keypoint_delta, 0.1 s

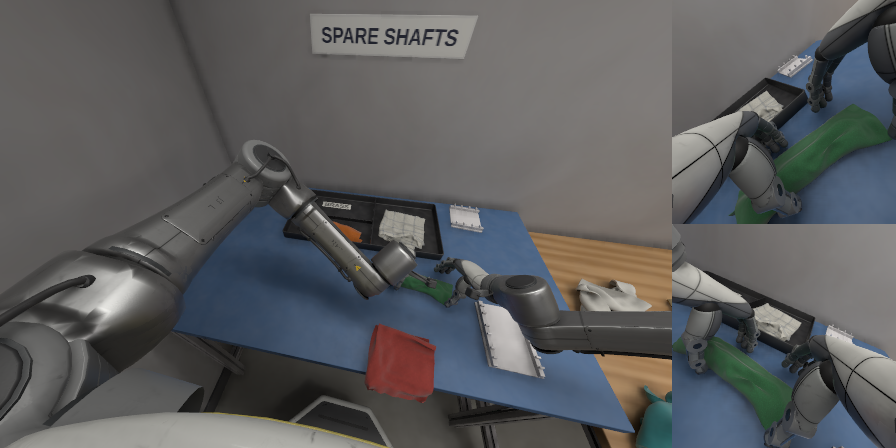R 314 601 326, -28 96 9, 13 -6 99, 89, tips 10 -2 134, 25 104 135, 6 103 135, -12 104 131. L 205 616 370, 7 100 -2, -43 1 -90, 72, tips 11 -7 134, 25 -95 136, 6 -95 135, -12 -96 132. Base. Head 12 46. Camera 634, 0 72 69, 100 0 0

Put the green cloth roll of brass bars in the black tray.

R498503498500501495501500504t500500500i500500500m500500500r500500500 L500500500498500496502500504t500500500i500500500m500500501r500500500 B500500500
